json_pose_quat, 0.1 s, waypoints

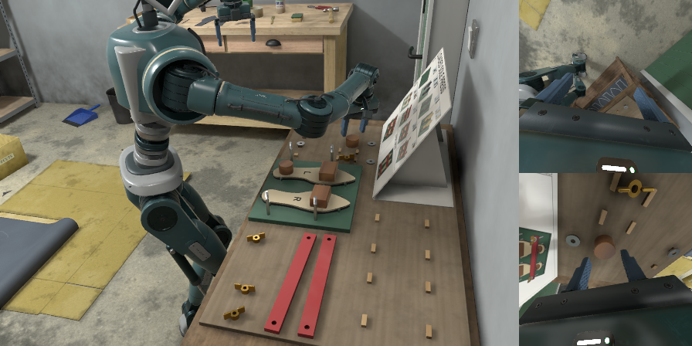R 573 -118 66, 1 28 -96, -100 4 1, 54. L 347 322 286, 0 1 -100, 99 -12 -1, 110. Base. Camera -94 -1243 730, 25 81 -53, 94 -34 -8
{"right": {"position": [0.573, -0.118, 0.066], "rotation": [0.101, -0.684, 0.716, 0.101], "gripper": 0.054}, "left": {"position": [0.347, 0.322, 0.286], "rotation": [0.004, -0.749, -0.663, 0.000], "gripper": 0.110}, "base": [0.000, 0.000, 0.000]}

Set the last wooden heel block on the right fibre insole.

{"right": {"position": [0.573, -0.118, 0.065], "rotation": [0.102, -0.684, 0.715, 0.100]}, "left": {"position": [0.346, 0.321, 0.286], "rotation": [0.000, -0.750, -0.662, 0.001]}}
